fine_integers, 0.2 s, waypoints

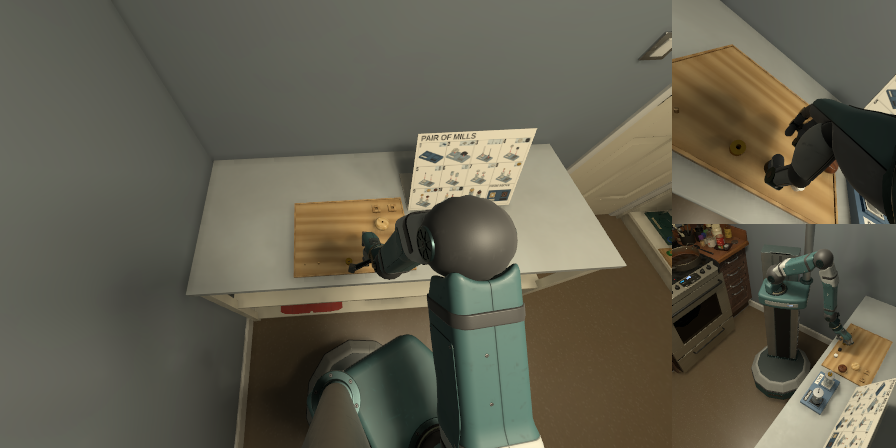R 206 469 73, -9 4 -99, 46 89 0, 21, tips 17 21 107, 17 72 108, 6 43 74. Base. Head 62 62. Camera -30 230 885, 22 42 -88, 88 -47 0
20567,46893,7324,-7219,-29544,-332,2136,1678,2150,10677,1689,7231,10787,608,4341,7383,0,0,0,10827,10809

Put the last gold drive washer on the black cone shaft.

17271,47746,6305,-6183,-29772,-275,2143,1706,2119,10702,1686,7224,10791,610,4342,7395,2,0,-2,10822,10807
